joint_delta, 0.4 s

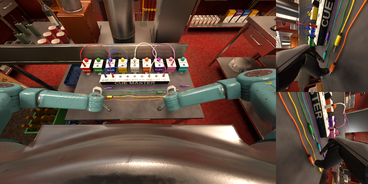R joints 66 37 -118 118 11 -100 85, 362 -251 48, 4 -58 -81, 100 6 0, 13, tips 15 27 124, 15 67 125, 7 44 75. L joints 58 47 -110 120 4 -98 79, 354 293 46, 1 58 -82, -100 3 0, 13, tips 15 -27 124, 15 -66 125, 7 -44 74. Torso joints 454. Base. Head 0 62. Camera 92 0 612, 47 0 -88, 0 -100 0

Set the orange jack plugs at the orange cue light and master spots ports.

R459418464409493442496499t500499500i500500500m500500500 L459417472410468432490500t500501500i500499500m500500500 B500500500 E500499
